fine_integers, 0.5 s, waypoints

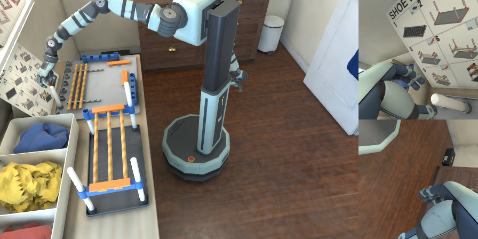R -96 -347 558, -15 -52 -84, 96 12 -25, 81, tips 13 -10 103, 18 89 104, 3 90 105, -11 90 102. L 484 654 1005, 0 0 -100, 0 -100 0, 38, tips 12 -14 105, 20 -65 105, 5 -65 105, -8 -34 56. Base. Camera -639 1114 1854, 39 -55 -74, -82 -58 0
-9621,-34703,55772,17863,21761,-7640,8060,1254,-1036,10329,1775,8900,10427,331,8963,10528,-1055,8991,10218,48411,65408,100471,31387,55,-21,3799,1206,-1437,10482,2027,-6490,10519,476,-6503,10540,-828,-3398,5553,0,0,0

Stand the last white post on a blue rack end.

-9622,-34718,55755,17862,21758,-7636,8060,1251,-1033,10330,1776,8897,10428,329,8961,10529,-1056,8988,10219,48350,65355,97053,31387,55,-22,2112,1270,-2366,10486,2027,-5650,10520,552,-5619,10541,-827,-3401,5560,-15,6,2
